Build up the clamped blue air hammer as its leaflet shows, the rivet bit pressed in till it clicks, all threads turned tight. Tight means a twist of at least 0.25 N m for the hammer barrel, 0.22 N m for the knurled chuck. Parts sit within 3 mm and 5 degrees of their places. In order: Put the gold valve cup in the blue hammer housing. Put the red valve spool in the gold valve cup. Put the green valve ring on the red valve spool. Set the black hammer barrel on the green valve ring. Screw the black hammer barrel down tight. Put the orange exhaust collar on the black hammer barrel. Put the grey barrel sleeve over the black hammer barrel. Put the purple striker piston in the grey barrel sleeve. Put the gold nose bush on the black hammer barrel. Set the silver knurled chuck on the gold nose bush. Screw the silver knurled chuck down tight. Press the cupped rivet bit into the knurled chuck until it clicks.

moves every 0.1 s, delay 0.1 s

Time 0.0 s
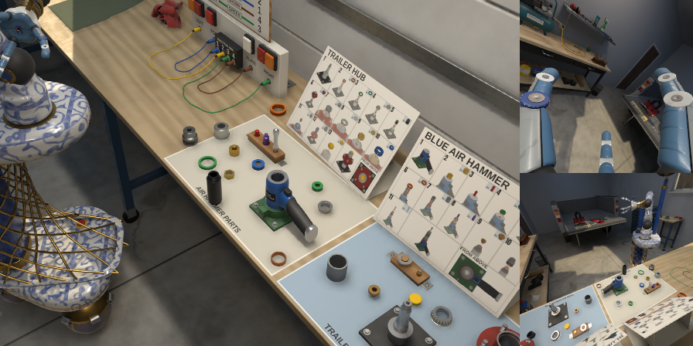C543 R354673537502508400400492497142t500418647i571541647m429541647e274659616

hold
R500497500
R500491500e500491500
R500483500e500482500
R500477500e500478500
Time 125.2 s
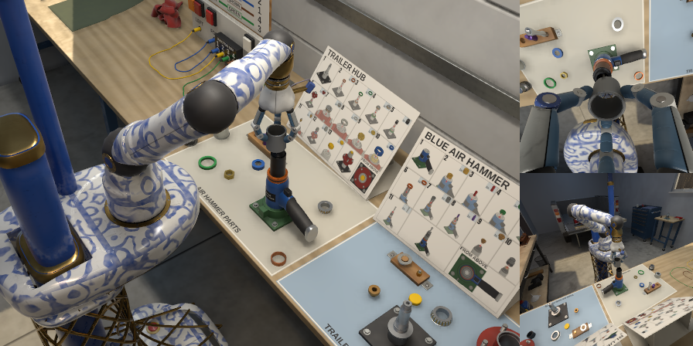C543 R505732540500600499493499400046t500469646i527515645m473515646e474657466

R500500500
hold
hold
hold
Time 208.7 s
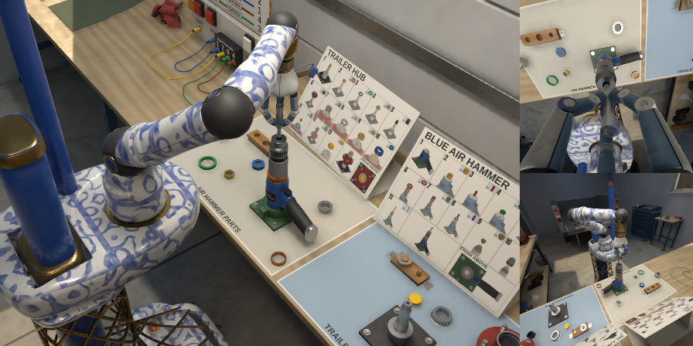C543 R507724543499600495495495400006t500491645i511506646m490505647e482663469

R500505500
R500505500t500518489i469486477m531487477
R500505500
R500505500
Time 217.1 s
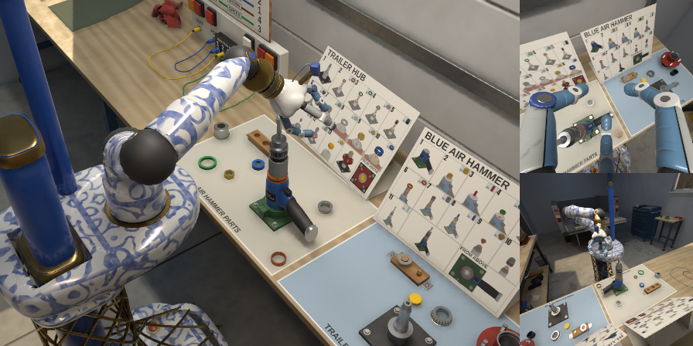C543 R530706519571570512480536409060t500462646i533519646m467519647e449664438

hold
hold
hold
hold
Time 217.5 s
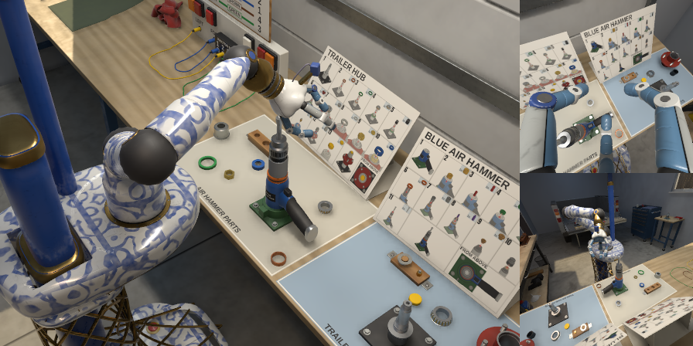C543 R530706519571570512480536409060t500462646i533519646m467519647e449664438

done
